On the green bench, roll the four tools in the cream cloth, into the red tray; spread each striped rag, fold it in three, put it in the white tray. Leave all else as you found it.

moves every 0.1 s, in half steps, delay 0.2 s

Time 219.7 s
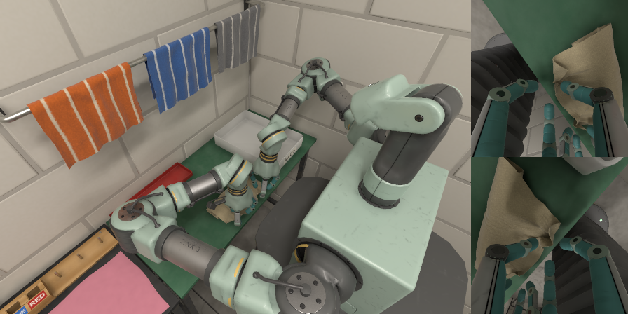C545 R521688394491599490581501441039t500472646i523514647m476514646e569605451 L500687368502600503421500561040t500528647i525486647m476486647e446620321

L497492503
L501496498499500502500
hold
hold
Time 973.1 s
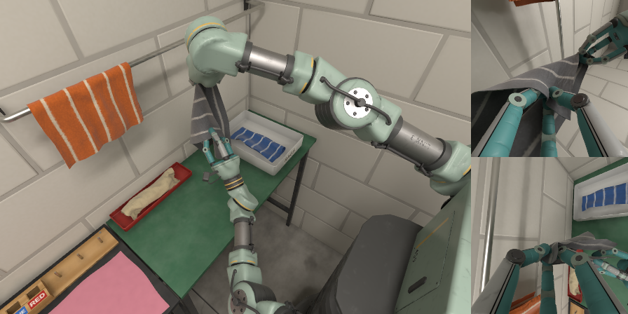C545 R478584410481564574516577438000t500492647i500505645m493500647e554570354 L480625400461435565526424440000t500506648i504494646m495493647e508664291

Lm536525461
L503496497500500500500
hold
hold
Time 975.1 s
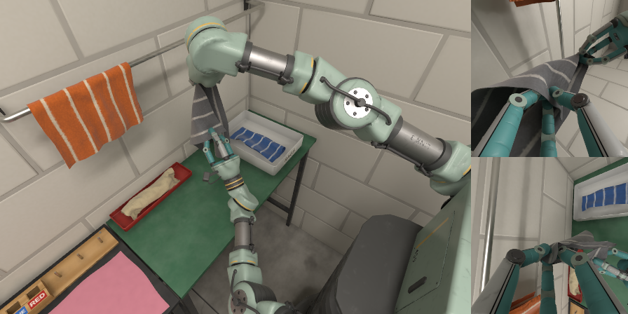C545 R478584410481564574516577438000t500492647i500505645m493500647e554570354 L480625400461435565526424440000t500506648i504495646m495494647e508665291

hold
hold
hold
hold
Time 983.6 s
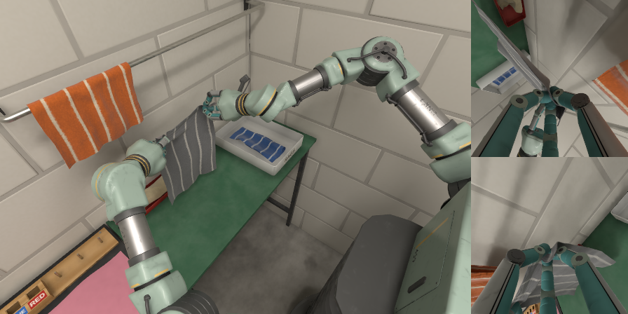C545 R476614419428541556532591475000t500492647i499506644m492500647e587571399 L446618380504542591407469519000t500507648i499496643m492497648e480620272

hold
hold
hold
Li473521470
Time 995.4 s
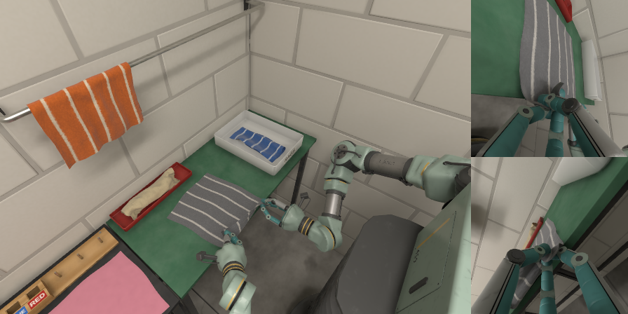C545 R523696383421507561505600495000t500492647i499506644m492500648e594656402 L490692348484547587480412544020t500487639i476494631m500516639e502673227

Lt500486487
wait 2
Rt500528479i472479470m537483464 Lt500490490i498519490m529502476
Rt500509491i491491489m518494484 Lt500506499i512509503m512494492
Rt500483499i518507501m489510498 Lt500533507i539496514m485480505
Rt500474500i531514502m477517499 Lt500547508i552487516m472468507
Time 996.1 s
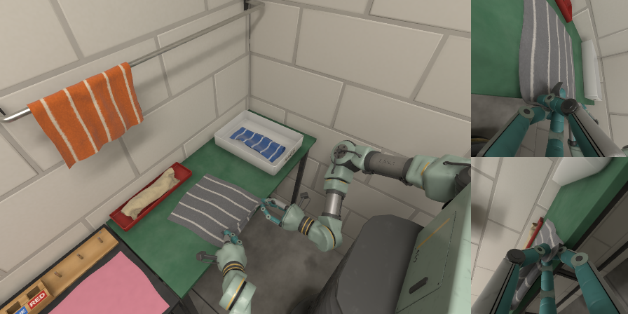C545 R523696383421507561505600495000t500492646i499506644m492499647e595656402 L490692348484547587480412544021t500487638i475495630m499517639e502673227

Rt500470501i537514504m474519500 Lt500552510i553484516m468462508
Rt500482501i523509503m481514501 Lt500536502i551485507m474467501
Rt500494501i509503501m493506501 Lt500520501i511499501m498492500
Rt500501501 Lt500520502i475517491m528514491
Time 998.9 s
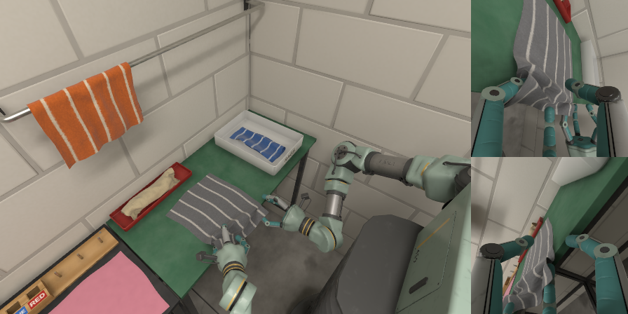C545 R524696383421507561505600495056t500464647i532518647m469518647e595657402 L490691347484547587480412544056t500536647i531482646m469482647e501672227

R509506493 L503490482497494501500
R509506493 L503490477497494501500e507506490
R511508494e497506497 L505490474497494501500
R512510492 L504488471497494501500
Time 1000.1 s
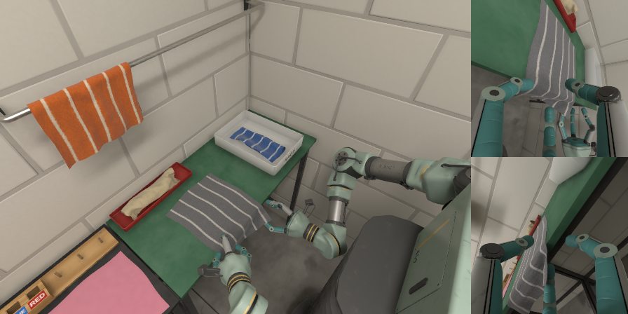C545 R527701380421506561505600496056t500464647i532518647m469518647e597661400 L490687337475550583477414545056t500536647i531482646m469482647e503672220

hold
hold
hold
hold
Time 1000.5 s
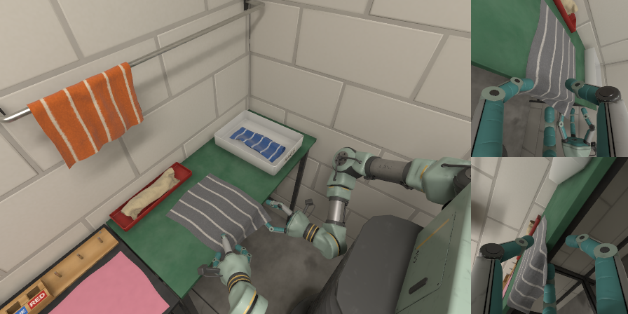C545 R527701380421506561505600496056t500464647i532518647m469518647e597661400 L490687337475550583477414545056t500536647i531482646m469482647e503672220

hold
hold
hold
hold
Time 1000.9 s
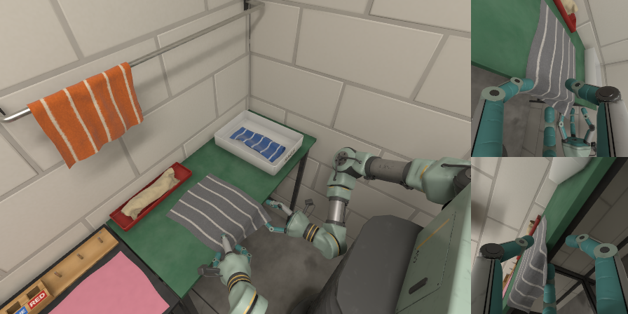C545 R527701380421506561505600496056t500464647i532518647m469518647e597661400 L490687337475550583477414545056t500536647i531482646m469482647e503672220

hold
hold
hold
hold
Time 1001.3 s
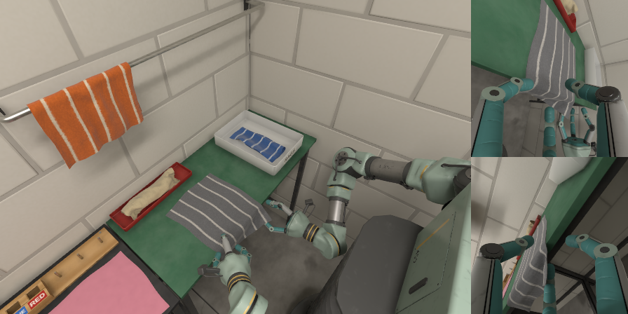C545 R527701380421506561505600496056t500464647i532518647m469518647e597661400 L490687337475550583477414545056t500536647i531482646m469482647e503672220

hold
hold
hold
hold
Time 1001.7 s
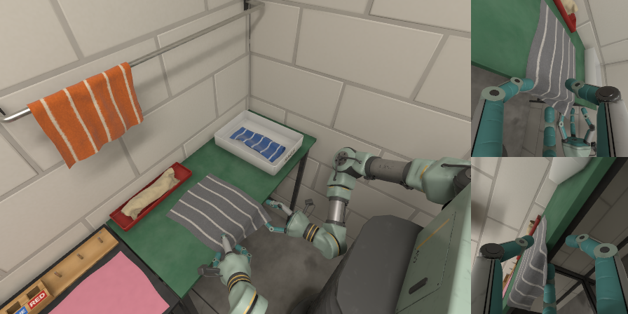C545 R527701380421506561505600496056t500464647i532518647m469518647e597661400 L490687337475550583477414545056t500536647i531482646m469482647e503672220

hold
hold
hold
hold
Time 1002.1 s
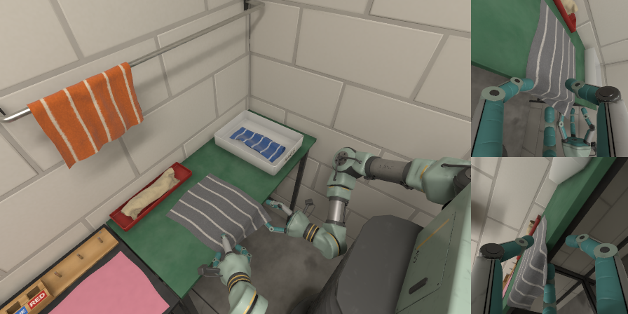C545 R527701380421506561505600496056t500464647i532518647m469518647e597661400 L490687337475550583477414545056t500536647i531482646m469482647e503672220

hold
hold
L500490506499498502500t500508500i507496500m493496500
L495484513499496502500t500517500i515492500m485491500
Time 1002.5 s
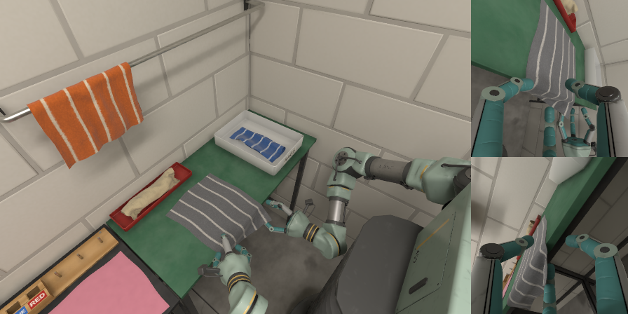C545 R527701380421506561505600496056t500464647i532518647m469518647e597661400 L490687337475550583477414545056t500536647i531482646m469482647e503672220

L490474524497492501500t500524500i521488500m479488500
L485468531497490501500t500527500i524486500m476486500
L482464538496488500500t500527500i524486500m475486500
L480462543495486502500m483490499
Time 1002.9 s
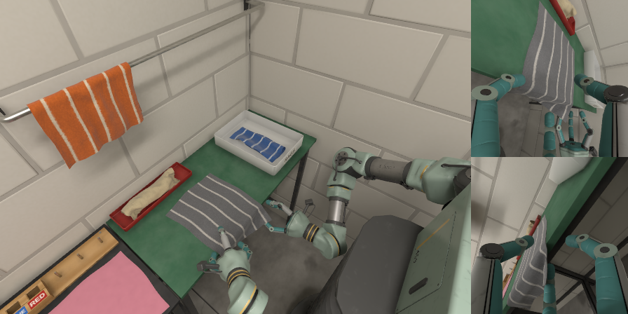C545 R527701380421506561505600496056t500464647i532518647m469518647e597661400 L488683341471551581476414545110t500564647i554469647m446469647e502673225

L479462545495484502500
L476464546495484502500m497498499e493504579
L477468545497484503500e495502578
L476472546497484503500e498500577
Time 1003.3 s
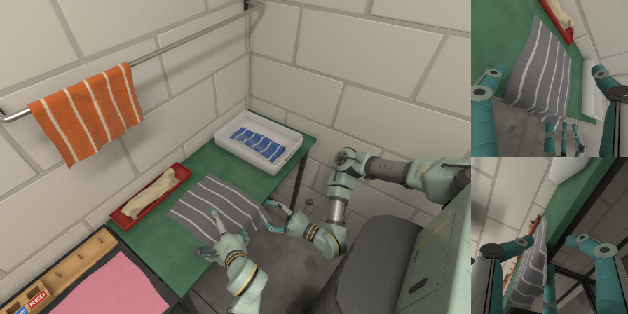C545 R527701380421506561505600496056t500464647i532518647m469518647e597661400 L484678348465553577473415545139t500578647i567461647m433461647e499673237

L479476545497484503500e496498576
L476478546495484502500e498496577
L476482546495484502500
L476484546495484502500
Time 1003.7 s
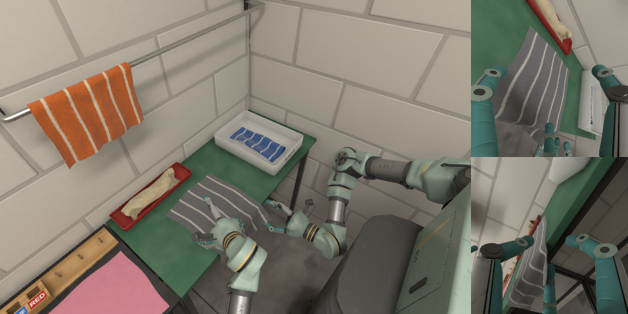C545 R527701380421507561505600496056t500464647i532518647m469518647e597661399 L479674356457554572470416545139t500578647i567461647m433461647e499673250

L478488547495484502500
L479492545497484503500
L478494547497486501500
L476500546498488499500
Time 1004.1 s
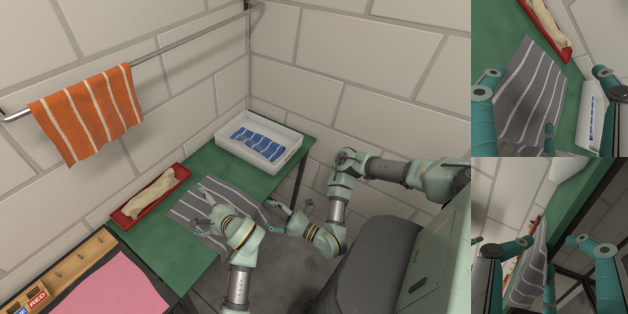C545 R527701380421506561505600496056t500464647i532518647m469518647e597661400 L474672365449556566466417544139t500578647i567461647m433461647e500671263

L475502550498490499500
L475506550498490499500
L474510552500490500500
L474512552500490500500
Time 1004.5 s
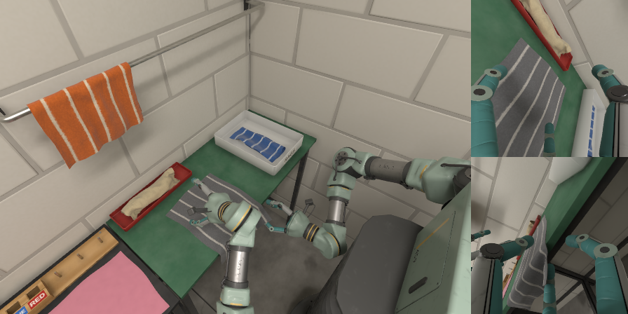C545 R527701380421506561505600496056t500464647i532518647m469518647e597661400 L470673373446557562463418543139t500578647i567461647m433461647e501669272

L474516552500490500500
L475518550498490499500
L475520548498490499500
L476520546498490499500
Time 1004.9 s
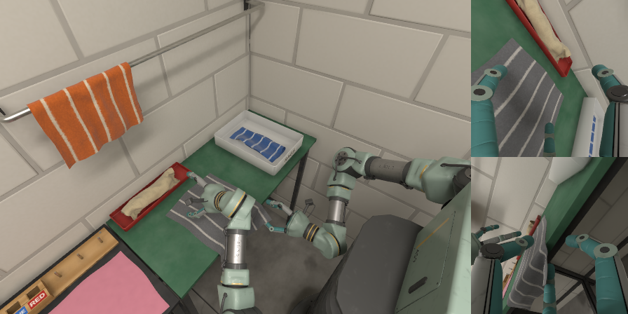C545 R528701380421506561505600496056t500464647i532518647m469518647e597661400 L465677382442557558460418541139t500578647i567461647m433461647e503666281

L478524543501490498500
L479524539500492500500
L482528532500492500500
L485526524
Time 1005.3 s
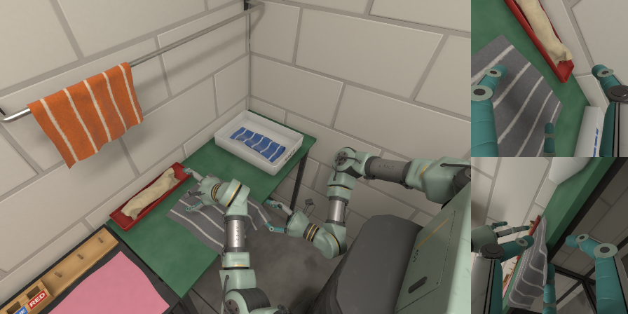C545 R528701380421506561505600496056t500464647i532518647m469518647e597661400 L460682391439558554457419539139t500578647i567461647m433461647e505662290

L489524517
L493520510
L496512505
hold
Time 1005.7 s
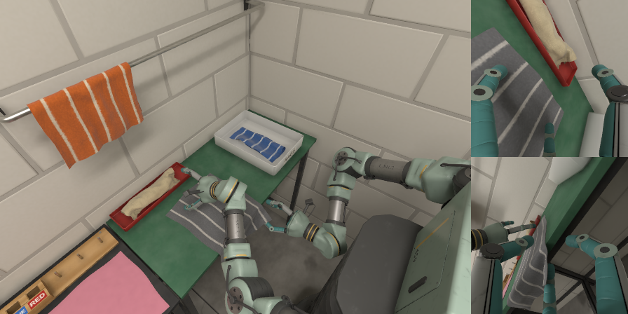C545 R528701380421506561505600496056t500464647i532518647m469518647e597661400 L458686394438558553456419539139t500578647i567461647m433461647e507661294

L501498498
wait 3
L502498496
L502500496
L501502498
L501502498
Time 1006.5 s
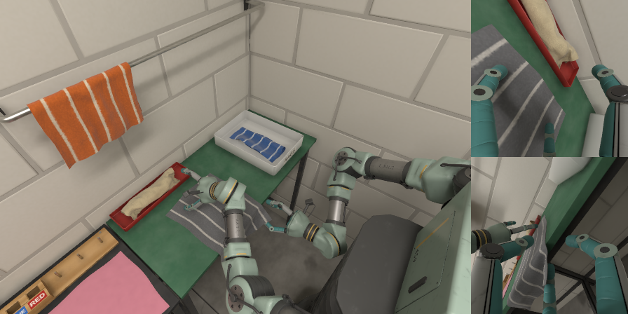C545 R528701380421506561505600496056t500464647i532518647m469518647e597661400 L458687394438558553456419539139t500578647i567461647m433461647e507661294

hold
L502500496
L502502496
L502502496
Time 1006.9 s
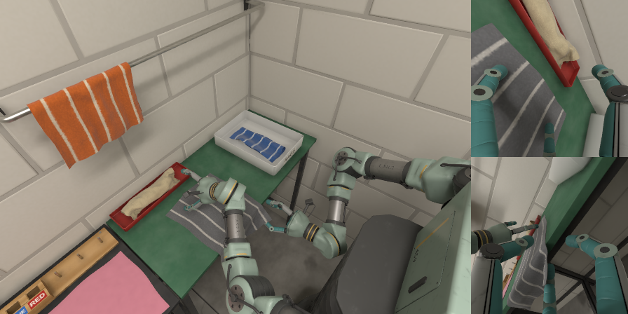C545 R528701380421506561505600496056t500464647i532518647m469518647e597661400 L458688395438558553456419539139t500578647i567461647m433461647e507661294

L501502498
L501502498
hold
L502500496
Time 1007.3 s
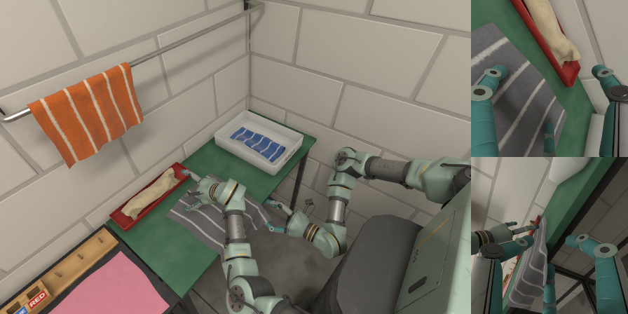C545 R528701380421506561505600496056t500464647i532518647m469518647e597661400 L458689395438558553456419538139t500578647i567461647m433461647e507661294

L502502496
L502504496
hold
L501504498i501499500m500498500
L501496498
Lm500497500
Li500498499
Li500498499m500497500
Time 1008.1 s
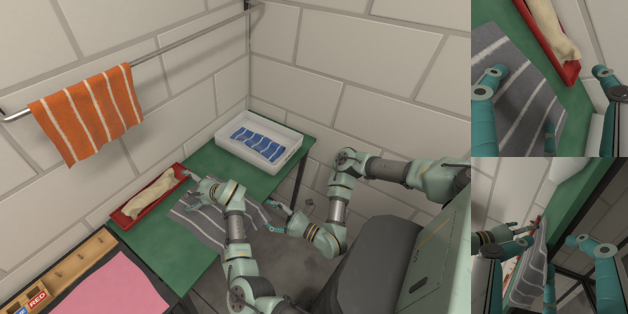C545 R528701380421506561505600496056t500464647i532518647m469518647e597661400 L458689394439558553456419538139t500578647i568462647m433463647e507661294

hold
Li500499500
Li500501500m500497499
L501500498
L501502498
Lm499497499
Li500499500
L501502498i500499500m499496499
hold
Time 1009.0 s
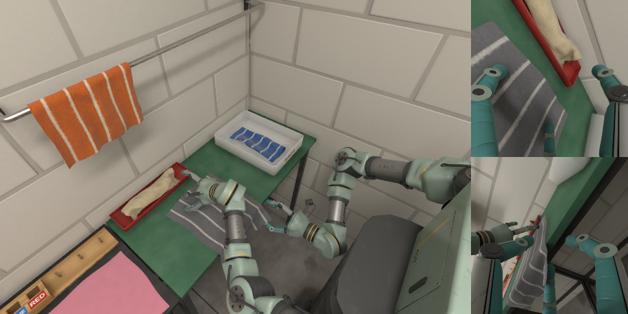C545 R528701380421506561505600496056t500464647i532518647m469518647e597661400 L458689395439558553456419538139t500578647i567462647m433462647e507661294

L498502499
L497502501500502500500
L497502501
L495502502i500498500m499496499
L492502503m499496499
L492502503499502502500
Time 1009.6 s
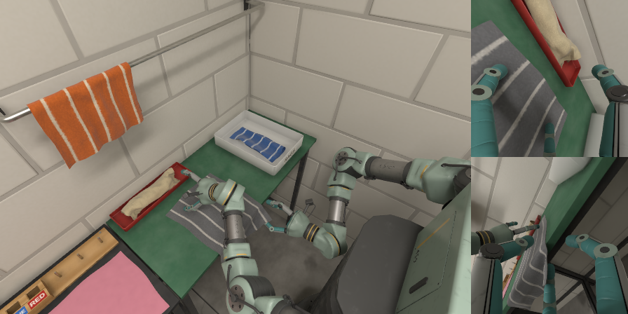C545 R528701380421506561505600496056t500464647i532518647m469518647e597661400 L458689395439559554456419538140t500578647i568462646m432461646e507660294

L491502505
L491502505i499498500m501496500
L489502506
L489502506m502497501
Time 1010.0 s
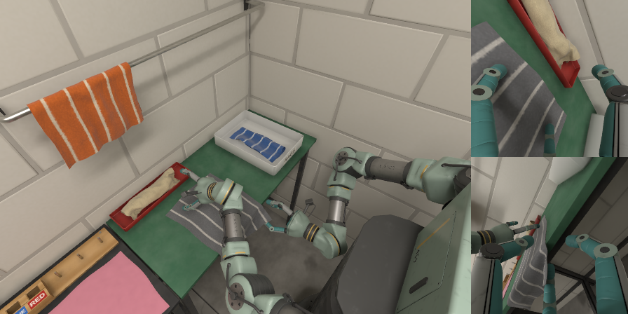C545 R528701380421506561505600496056t500464647i532518647m469518647e597661400 L456689396440559554456419539142t500578647i568461646m430460646e507659295

L488502508499502502500m503498501
L486504507m504498501
L485504509
L484504508m505498501
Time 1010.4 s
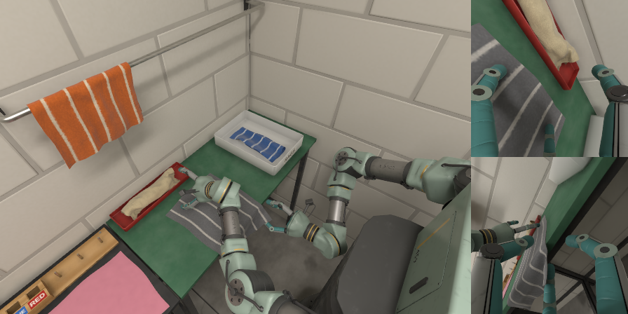C545 R528701380421506561505600496056t500464647i532518647m469518647e597661400 L454689398441559555457419540142t500578647i568461646m430460646e506657297

L484502508499502502500i498498501
L484502508
L481502509m504498501
L486504507
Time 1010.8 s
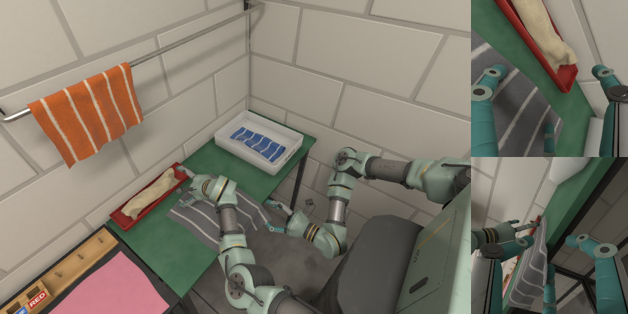C545 R528701380421506561505600496056t500464647i532518647m469518647e597661400 L452689400441559555457419540141t500578647i568461647m432460647e506654299

L490504502i499499500
Lm503498500
Li499499499
hold
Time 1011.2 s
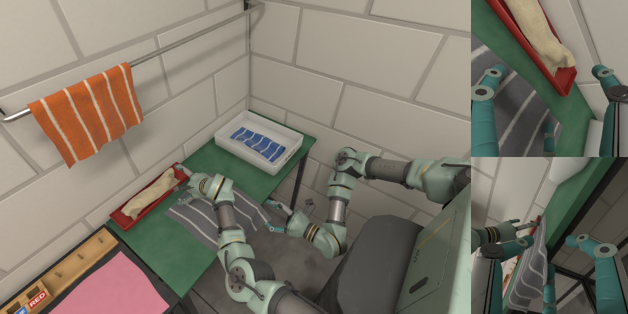C545 R528701380421506561505600496056t500464647i532518647m469518647e597661400 L450689401441559555457419540140t500578647i567461647m433461647e507652301

hold
hold
Lm502498500
L500496494t500492499i491504500m508504500
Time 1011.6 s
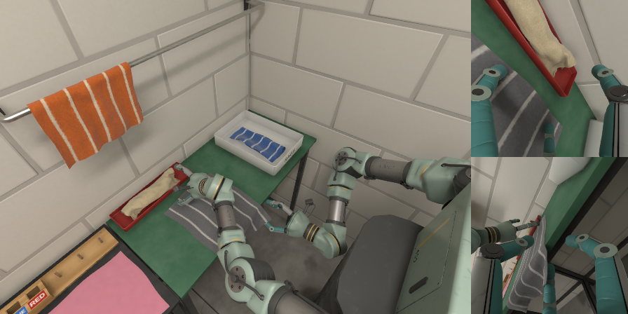C545 R528701380421506561505600496056t500464647i532518647m469518647e597661400 L450689401441559556457419540140t500578647i568461646m433461647e507652301

L504484491t500489499i488506500m511506500
L508470486t500489500i489506500m510506500
L513456479t500492500i490507500m510506500
L521460470503500503500t500494500i489507500m510506500
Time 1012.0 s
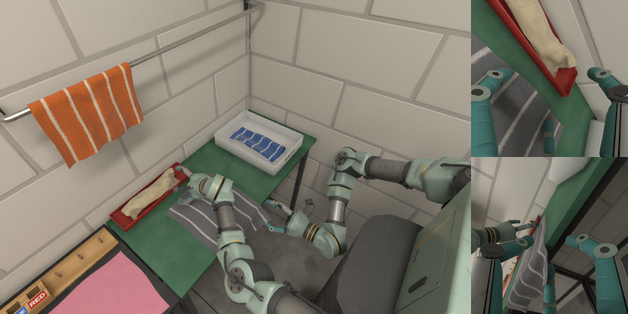C545 R527701380421507561505600496056t500464647i532518647m469518647e597661400 L451686400441559555458419540116t500567646i556467646m443467647e506653300

L528470460505502504500t500495500i489507500m510506500
L535482448506502507500t500495500i489506500m510506500
L540486441508502508500t500493500i489506500m510506500
L547490435508500508500t500491500i489506500m510506500
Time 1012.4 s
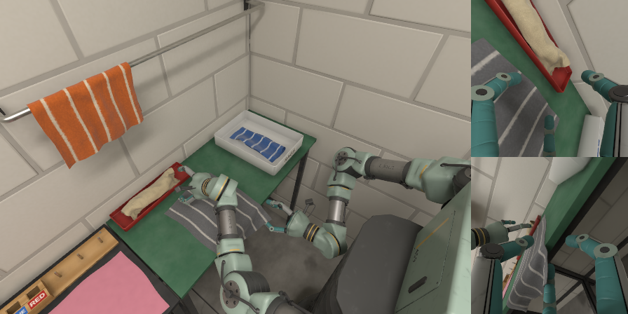C545 R528701380421506561505600496056t500464647i532518647m469518647e597661400 L454682394440556557460417539095t500561647i545474646m454473647e503658292

L551490430508500508500t500491500i491506500m510506500
L555490426508500508500t500491500i496503500m504503500
L557492422508500508500t500491500i497502500m504503500
L558492420508500508500t500488500m503502500
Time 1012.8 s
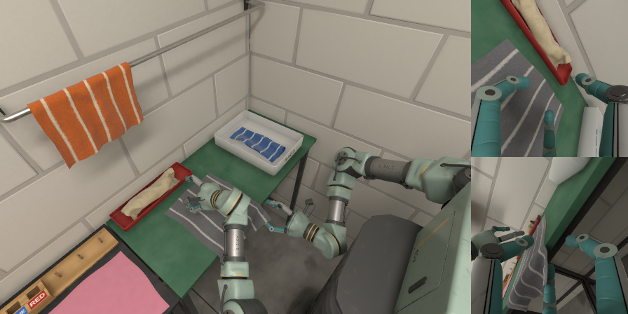C545 R528701380421506561505600496056t500464647i532518647m469518647e597661400 L463681383438551559464414535072t500550647i535480646m464479647e503668280

L558494418508502508500t500497500i494503499m506504499
L558494418508502508500t500487497i481511494m520511494e522548427
L558496418508502508500t500499500i499500500m501501500
L558496420508500508500t500488498i490505498m510505497
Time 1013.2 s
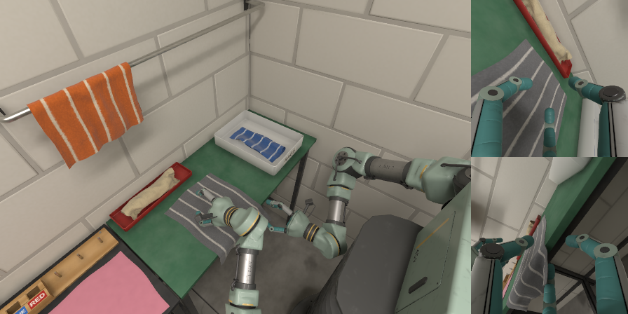C545 R528701380421506561505600496056t500464647i532518647m469518647e597661400 L472680369436545562468411532056t500541646i529484645m471484646e505676266

L554496423508500508500t500502501i510494503m490494503
L550496428508500508500
L546498432506500507500
L539500438507500509500
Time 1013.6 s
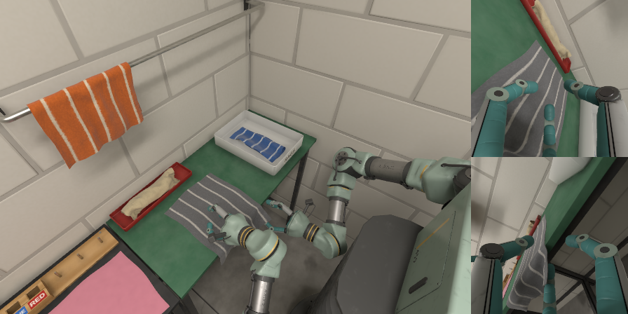C545 R528701380421506561505600496056t500464647i532518647m469518647e597661400 L482679356434539564472408527053t500536646i529483646m471483646e510683254

L535500443509502510500
L529506447513502514500
L524516447517502516500
L524530449520504519500
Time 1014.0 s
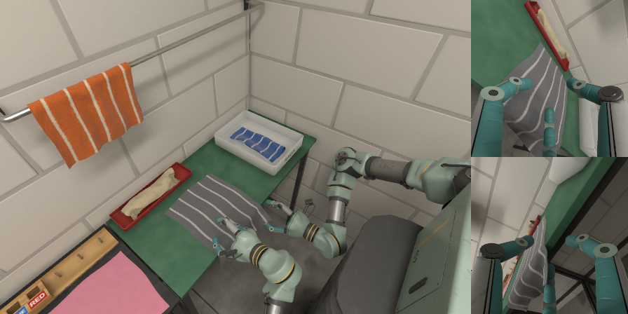C545 R527701380421506561505600496056t500464647i532518647m469518647e597661400 L488679346433532567477405523060t500538646i533481647m467481647e513686243

L521540450522504520500
L519550454521504522500
L517556459521504522500
L514558467521504522500
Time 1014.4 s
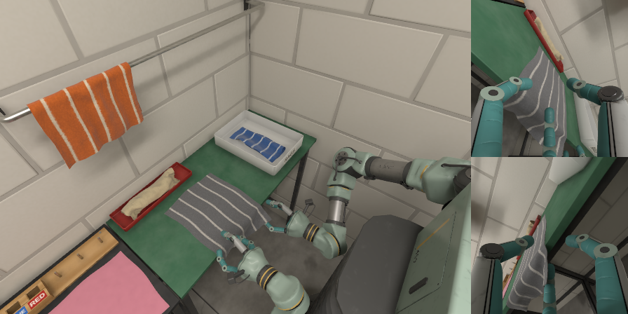C545 R527701380421506561505600496056t500464647i532518647m469518647e596661400 L491685338431516571489401511060t500538646i533481647m467481647e518687228

L512556477521504522500
L508554486521504522500
L505550493521502522500
L503550497524502521500
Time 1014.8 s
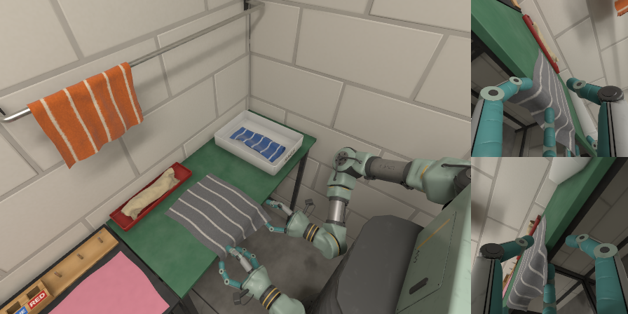C545 R527701380421506561505600496056t500464647i532518647m469518647e596661400 L493695333432498573501400499060t500538646i533481647m467481647e524689221

L503548499524502521500
L503548499524502521500
L502548501521500522500
L502546501522500520500
